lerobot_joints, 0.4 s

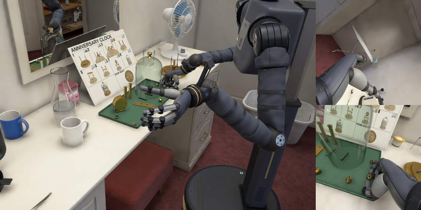R joints -19 37 -15 118 5 -48 72, 415 -244 1, 19 38 -91, 90 -44 1, 12, tips 18 28 106, 18 66 108, 6 43 75, -10 40 66, -21 39 59. L joints -10 24 33 130 -20 -52 138, 447 562 379, 97 20 12, 19 -98 10, 96, tips 15 12 123, 21 -106 124, 4 -106 125, -13 -107 122, -28 -104 102. Torso joints 728. Camera 373 1229 762, 5 -86 -51, -99 -9 5
{"right_j1.pos": -19.0, "right_j2.pos": 37.1, "right_j3.pos": -15.0, "right_j4.pos": 118.1, "right_j5.pos": 4.9, "right_j6.pos": -48.3, "right_j7.pos": 71.8, "right_grip.pos": 12, "right_thumb_x.pos": 17.9, "right_thumb_y.pos": 28.0, "right_thumb_z.pos": 106.0, "right_index_x.pos": 17.5, "right_index_y.pos": 65.9, "right_index_z.pos": 107.6, "right_middle_x.pos": 6.1, "right_middle_y.pos": 43.4, "right_middle_z.pos": 74.5, "right_ring_x.pos": -9.8, "right_ring_y.pos": 40.3, "right_ring_z.pos": 66.2, "right_little_x.pos": -21.3, "right_little_y.pos": 39.2, "right_little_z.pos": 59.4, "left_j1.pos": -10.1, "left_j2.pos": 24.4, "left_j3.pos": 33.0, "left_j4.pos": 130.2, "left_j5.pos": -20.1, "left_j6.pos": -52.5, "left_j7.pos": 137.8, "left_grip.pos": 100, "left_thumb_x.pos": 15.0, "left_thumb_y.pos": 12.0, "left_thumb_z.pos": 123.1, "left_index_x.pos": 21.1, "left_index_y.pos": -105.7, "left_index_z.pos": 124.2, "left_middle_x.pos": 4.0, "left_middle_y.pos": -106.2, "left_middle_z.pos": 125.3, "left_ring_x.pos": -12.6, "left_ring_y.pos": -106.9, "left_ring_z.pos": 121.5, "left_little_x.pos": -28.2, "left_little_y.pos": -104.4, "left_little_z.pos": 102.2, "t1.pos": 727.6}

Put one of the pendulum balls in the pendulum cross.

{"right_j1.pos": -18.9, "right_j2.pos": 37.0, "right_j3.pos": -15.1, "right_j4.pos": 118.0, "right_j5.pos": 4.9, "right_j6.pos": -48.3, "right_j7.pos": 71.8, "right_grip.pos": 5, "right_thumb_x.pos": 17.9, "right_thumb_y.pos": 33.0, "right_thumb_z.pos": 106.0, "right_index_x.pos": 17.5, "right_index_y.pos": 60.9, "right_index_z.pos": 107.6, "right_middle_x.pos": 6.1, "right_middle_y.pos": 43.5, "right_middle_z.pos": 74.7, "right_ring_x.pos": -10.7, "right_ring_y.pos": 40.4, "right_ring_z.pos": 66.0, "right_little_x.pos": -20.7, "right_little_y.pos": 38.4, "right_little_z.pos": 58.8, "left_j1.pos": -10.0, "left_j2.pos": 24.4, "left_j3.pos": 33.0, "left_j4.pos": 130.1, "left_j5.pos": -20.2, "left_j6.pos": -52.5, "left_j7.pos": 137.8, "left_grip.pos": 100, "left_thumb_x.pos": 15.0, "left_thumb_y.pos": 12.0, "left_thumb_z.pos": 123.1, "left_index_x.pos": 21.1, "left_index_y.pos": -105.6, "left_index_z.pos": 124.2, "left_middle_x.pos": 4.0, "left_middle_y.pos": -106.2, "left_middle_z.pos": 125.3, "left_ring_x.pos": -12.6, "left_ring_y.pos": -106.9, "left_ring_z.pos": 121.5, "left_little_x.pos": -28.2, "left_little_y.pos": -104.4, "left_little_z.pos": 102.2, "t1.pos": 727.6}
